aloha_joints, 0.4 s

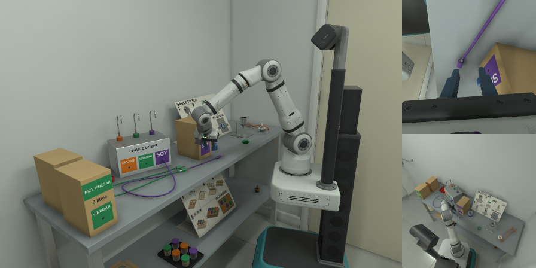R joints -32 21 105 -27 75 135, 480 146 905, -1 -53 -85, 100 -1 0, 34. Torso joints 350. Base. Camera 91 1397 1370, 32 -90 -29, -95 -32 -4
[-0.559, 0.360, 1.837, -0.478, 1.305, 2.356, 0.31, 0.350, 0.000, 0.000, 0.000]

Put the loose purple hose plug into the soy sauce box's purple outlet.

[-0.504, 0.331, 1.928, -0.452, 1.283, 2.443, 0.31, 0.350, 0.000, 0.000, 0.000]
